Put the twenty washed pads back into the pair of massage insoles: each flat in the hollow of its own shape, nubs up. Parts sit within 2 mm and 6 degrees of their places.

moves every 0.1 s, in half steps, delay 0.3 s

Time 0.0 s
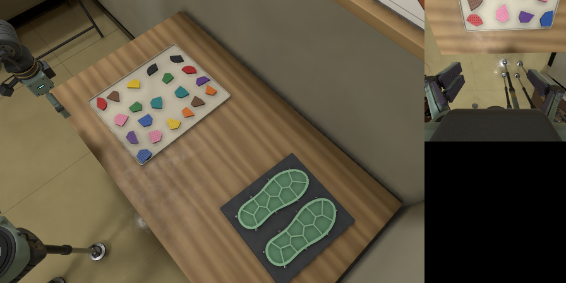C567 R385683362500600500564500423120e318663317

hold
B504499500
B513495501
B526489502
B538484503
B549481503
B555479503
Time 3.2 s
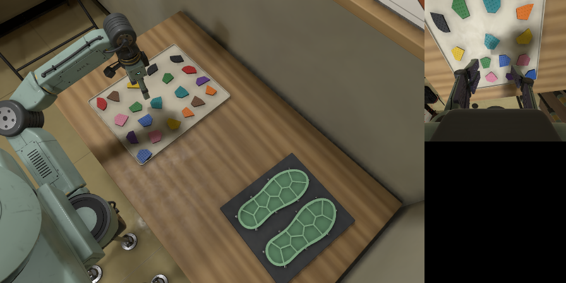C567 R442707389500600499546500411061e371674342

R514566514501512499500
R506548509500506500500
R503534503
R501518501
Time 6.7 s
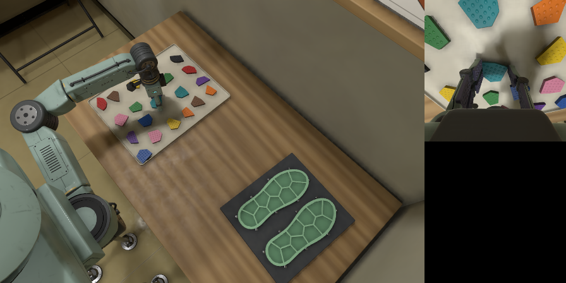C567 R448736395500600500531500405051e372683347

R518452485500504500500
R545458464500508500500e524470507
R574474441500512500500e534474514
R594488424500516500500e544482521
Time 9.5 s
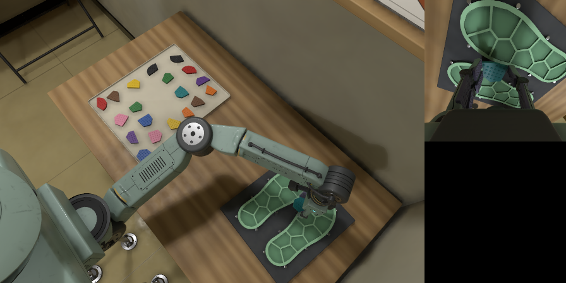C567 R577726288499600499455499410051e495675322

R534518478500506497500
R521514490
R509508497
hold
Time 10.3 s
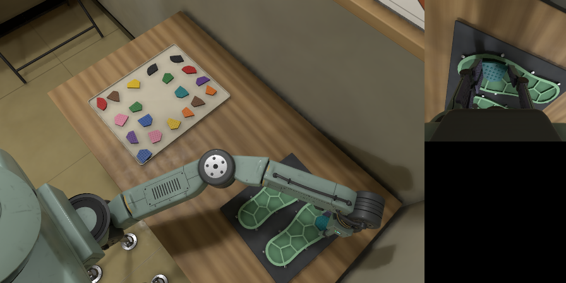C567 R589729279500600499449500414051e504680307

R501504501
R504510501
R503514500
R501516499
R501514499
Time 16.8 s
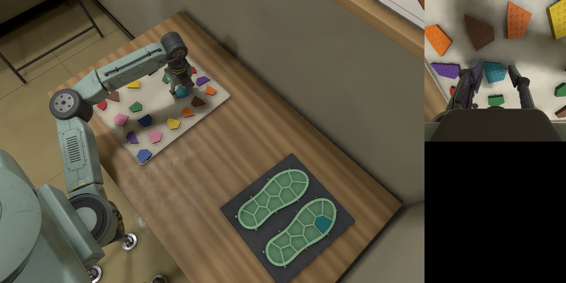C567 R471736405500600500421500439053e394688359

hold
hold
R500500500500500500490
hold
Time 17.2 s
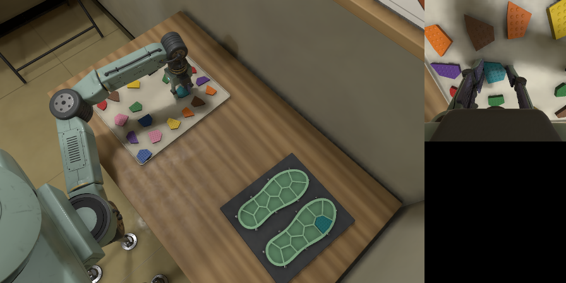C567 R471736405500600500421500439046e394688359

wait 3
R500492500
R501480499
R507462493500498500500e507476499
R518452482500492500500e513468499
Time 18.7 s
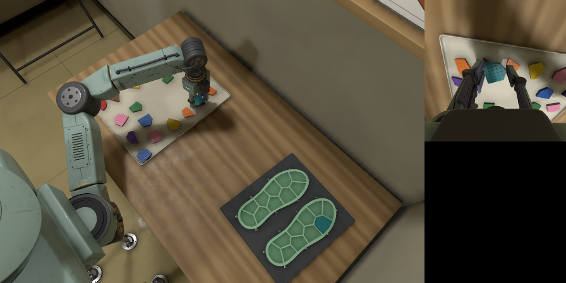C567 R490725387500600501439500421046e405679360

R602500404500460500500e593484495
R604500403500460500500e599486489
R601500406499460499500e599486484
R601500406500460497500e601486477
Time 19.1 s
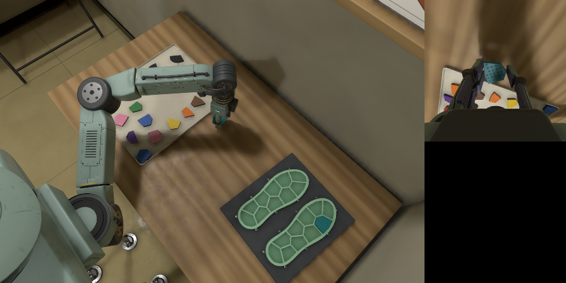C567 R514725365499600500467500406046e427674360

R602500404500460497500e605488470
R601500406500462500500e605490461
R598498409499464499500e602492455
R591502416500466497500e594496452
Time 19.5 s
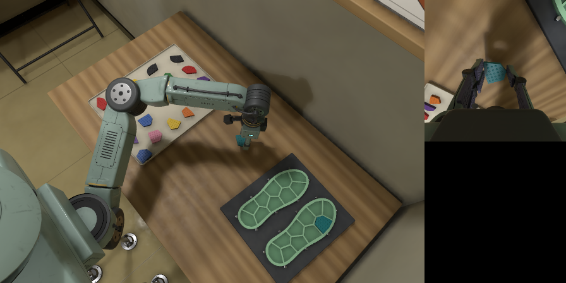C567 R535725345499600500495500400046e449672355

R577506430501470499500e579502455
R564510440501474499500e567506459
R546514458500482497500e544510473
R531516472500488497500e527506482
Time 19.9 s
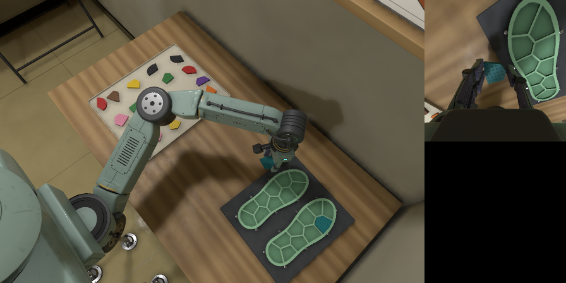C567 R555726326499600500521500402046e469671345

R517514486e516506490
R507508493500498500500
R501502499
hold
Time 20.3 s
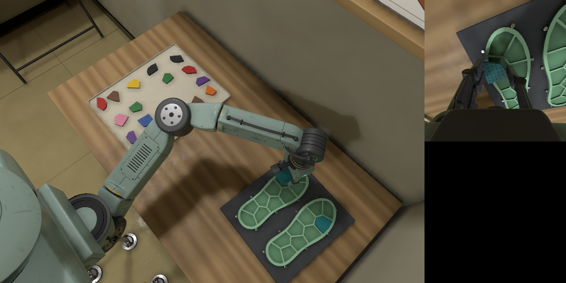C567 R563728318500600500532500405046e476672341

hold
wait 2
R500506500
R500510500
R499514499500498500500
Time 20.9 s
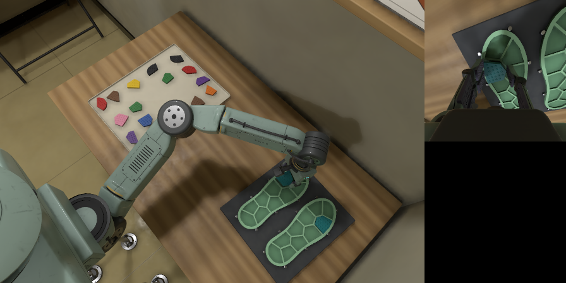C567 R564729317500600500533500406046e477672340

R499514499
R500514500
R500512500
R500508500
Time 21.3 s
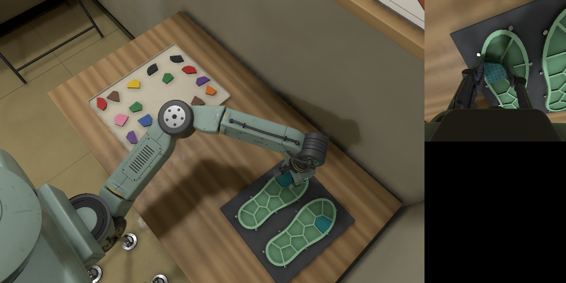C567 R564731317500600500534500406046e477673341

R500504500
hold
hold
hold
hold
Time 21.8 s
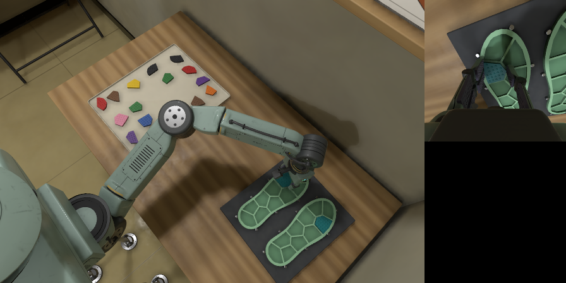C567 R564733317500600500534500406046e477674341

R501502501500500500510
R501502501500500500506
R500502500
hold
R500498500
R500492500
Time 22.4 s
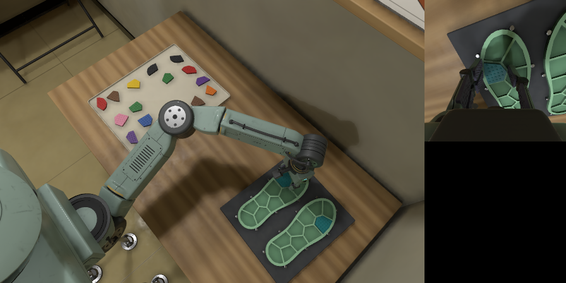C567 R564733317500600500534500406052e477675341

R496480504
R489470511500498500500
R469470531500492500500e466476517
R442478558500484500500e439478535
R420486582500480500500e412482548
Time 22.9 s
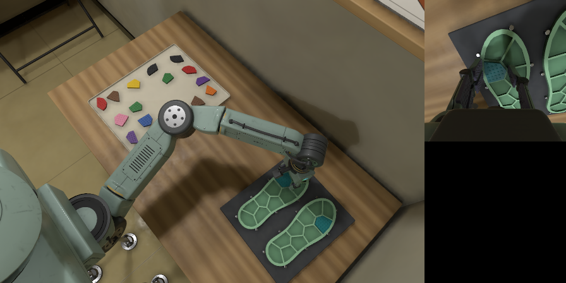C567 R564731317500600500534500406052e477674341

R406494596499476501500e399500555
R400498598499474501500e396518555
R399502600499474501500e394518546
R398502601501474501500e392506533
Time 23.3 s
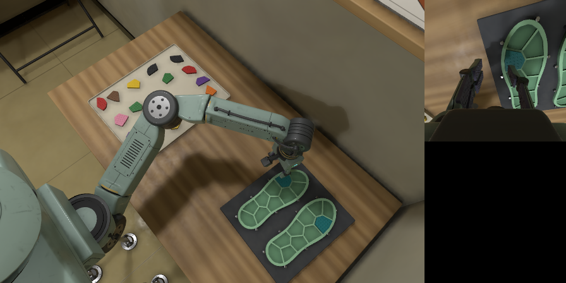C567 R551726331501600500544500410052e459670351

R398500601501474501500e397502523
R399500600499474501500e399500515
R399500603499472501500e404498508
R400500598500474503500e412500502
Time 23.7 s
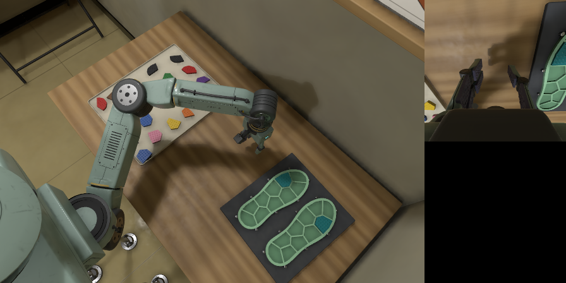C567 R530726352501600500560500420052e437672358

R399500600501474501500e415504499
R399500603501474501500e419506495
R399500603500474500500e432506494
R398502601499474501500e438506491
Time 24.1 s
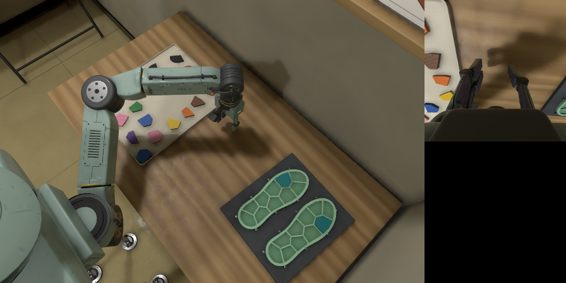C567 R508726373500600500575500433052e417672359

R402500597501474501500e451506493
R400500601501474501500e455506491
R403500598501474501500e465508493
R402504597501474501500e473508496
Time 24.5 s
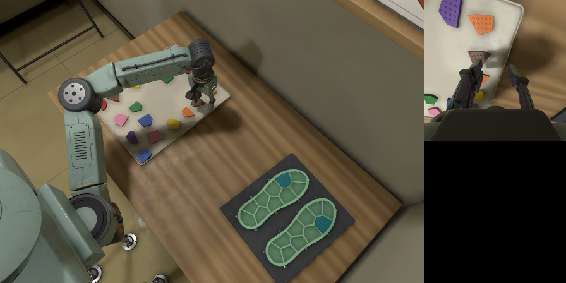C567 R487726394500600499586499449052e403674358

R412510587501478501500e480514497
R429516570501482501500e492510500
R447520555501486501500
R466516537503490500500
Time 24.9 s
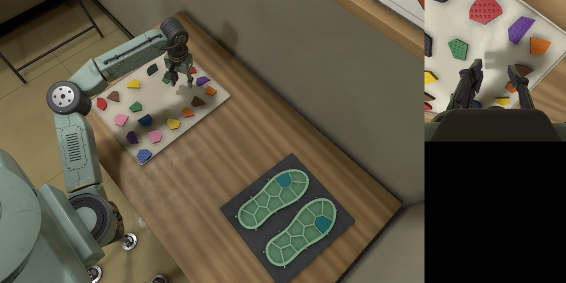C567 R466727415500600500594500466052e397676357

R484512518
R493506507
R499502501500500500500
hold
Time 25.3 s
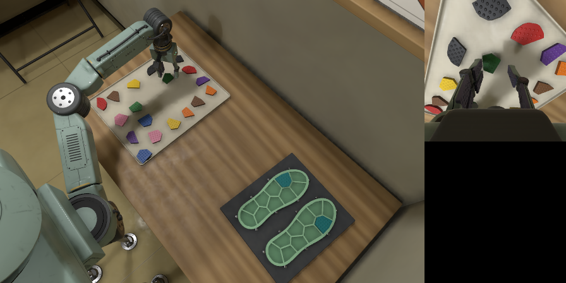C567 R456730425500600500597500475052e396679357

hold
hold
hold
R500508500
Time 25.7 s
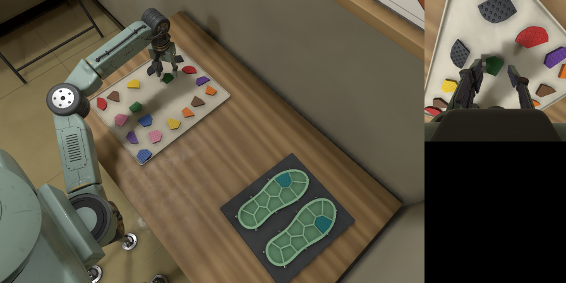C567 R456731425500600500597500475052e396679357

R500516500
R500522500
R500522500
R500516500
R500508500
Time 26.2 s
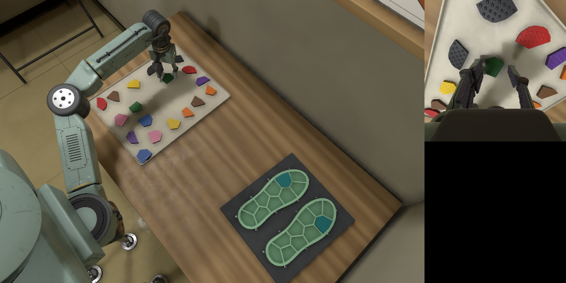C567 R456734425500600500597500475052e396680358

hold
hold
R500500500500500500482
hold
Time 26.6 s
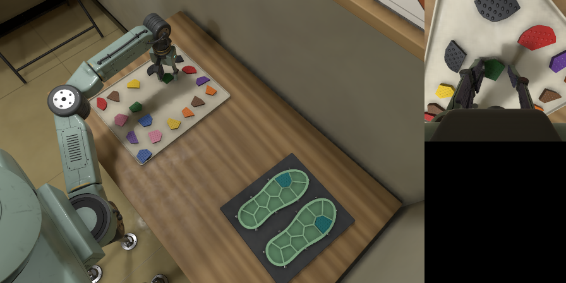C567 R456736425500600500597500475052e396682358

hold
hold
hold
hold
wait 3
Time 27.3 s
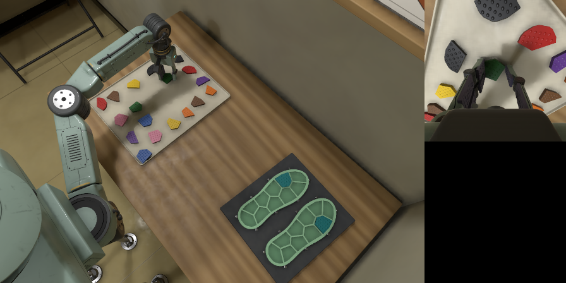C567 R456736425500600500597500475042e396682358

R500500500500500500490
hold
hold
hold
hold
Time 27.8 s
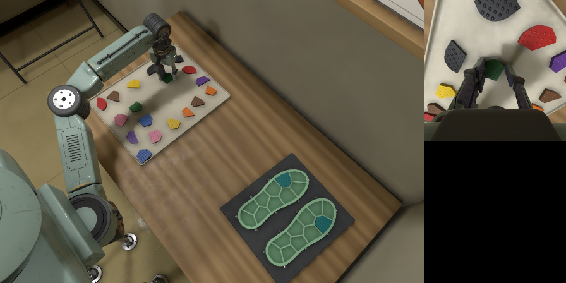C567 R456736425500600500597500475041e396682358

R500492500
R500478497500502500500
R506460492500506500500
R513452482500514500500e506468494
R531458455500534500500
R549472430499552501500
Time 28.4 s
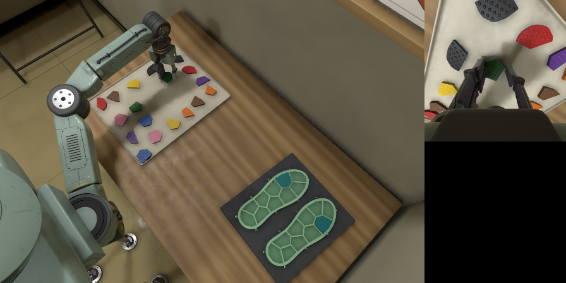C567 R456733425500600500597500474041e396681358

R560488413499564501500
R567496403499572501500e499496499
R567500400499576499500e499496499
R569500399499576499500e508500503
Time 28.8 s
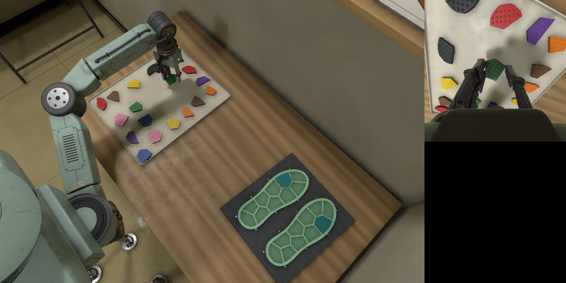C567 R465725411500600501582501443041e395676356

R570500397497576500500e518506507
R571502396497578500500e527506510
R571500399497576500500e535506513
R570500397499576499500e541506513
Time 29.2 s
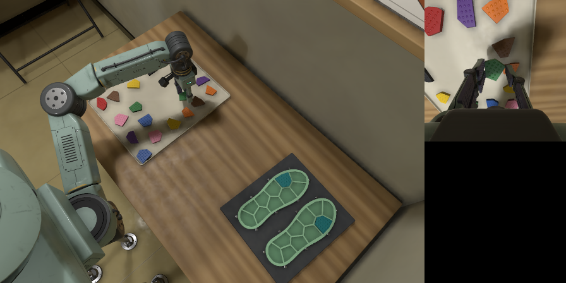C567 R477725393500600501546501411041e395675356

R570500397499576499500e551508514
R569500399499576501500e559510515
R571500399499576501500e569506513
R570500400499576499500e575508510
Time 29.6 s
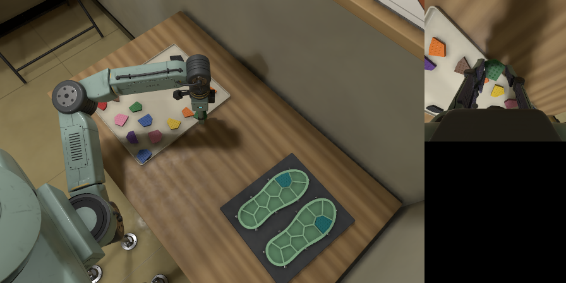C567 R494725369500600500486500401041e405676359

R569500399499576499500e578508508
R567500400499574499500e583504502
R570500400499576499500e591504498
R568500401500574500500e595508494
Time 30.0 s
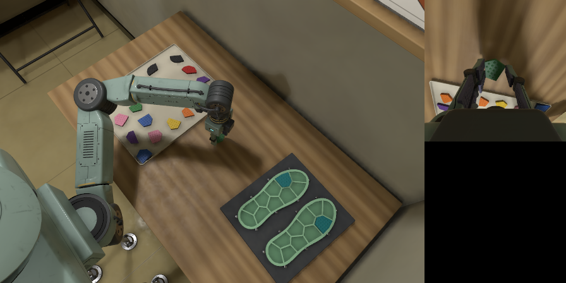C567 R507725350500600500441500419041e416677361

R569500399500574500500e600510488
R568500401499572499500e601506479
R564500406499570499500e593506475
R561502411499568499500e589508471
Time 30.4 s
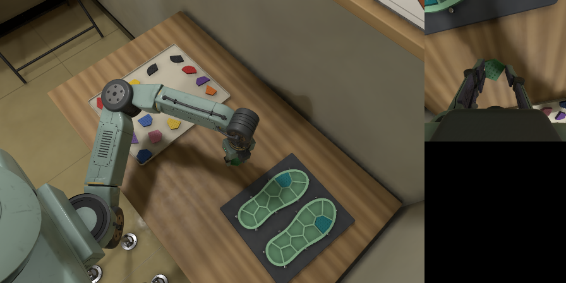C567 R521725329499600500407500463041e435679361

R553506425499558499500e578510471
R544510437499548499500e564510474
R531516452499534499500
R520518469501522499500
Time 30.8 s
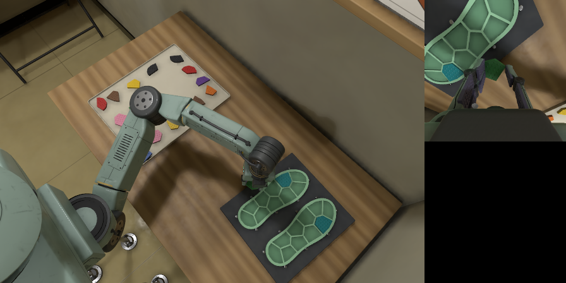C567 R536725308499600500401499517041e460680354

R511512483501512499500
R504506493500506500500
R501502499
hold
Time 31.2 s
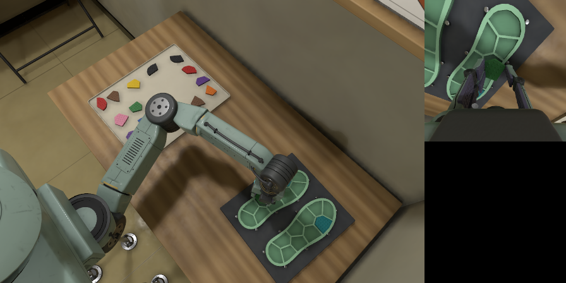C567 R540728301500600500406500534041e466682351

hold
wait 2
R501506499
R501512499
R500516497
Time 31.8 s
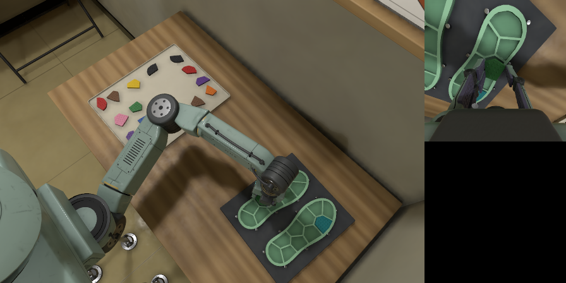C567 R541729300500600500407500536041e467683350

R500514500
R500512500
R500510500
R500508500
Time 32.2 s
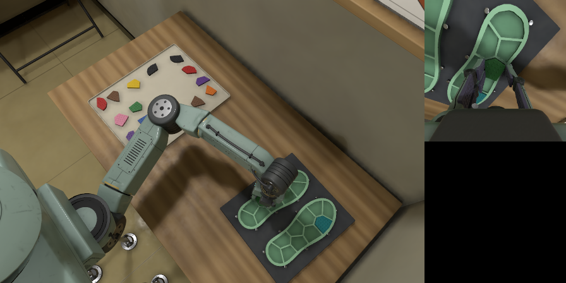C567 R541732300500600500407500536041e468684351

hold
hold
hold
hold
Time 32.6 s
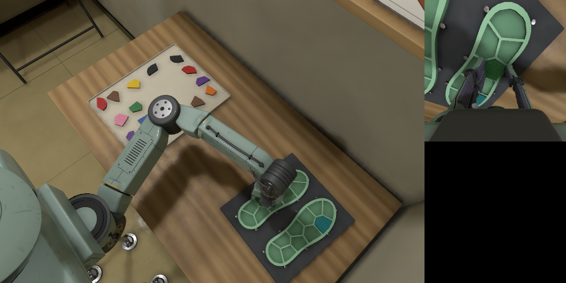C567 R541733300500600500407500536041e468685351

R500502500500500500510
R500502500500500500506
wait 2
R500498500
R500492500
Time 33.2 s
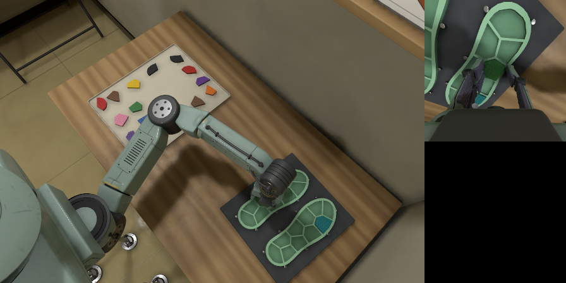C567 R541733300500600500407500536047e467685351

R494482503
R486470506e484478504
R460468517
R423476531
